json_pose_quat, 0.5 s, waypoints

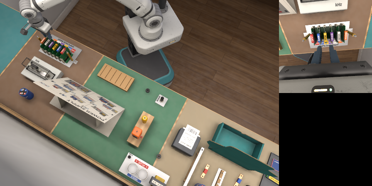R -38 -607 1034, 0 -1 -100, -81 -59 1, 21. Base. Camera 797 -416 2080, -28 13 -95, 41 91 0
{"arm": {"position": [-0.038, -0.607, 1.034], "rotation": [0.003, 0.892, -0.452, 0.001], "gripper": 0.021}, "base": [0.000, 0.000, 0.000]}

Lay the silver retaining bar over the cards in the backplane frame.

{"arm": {"position": [-0.038, -0.606, 1.130], "rotation": [0.003, 0.894, -0.448, 0.001]}}
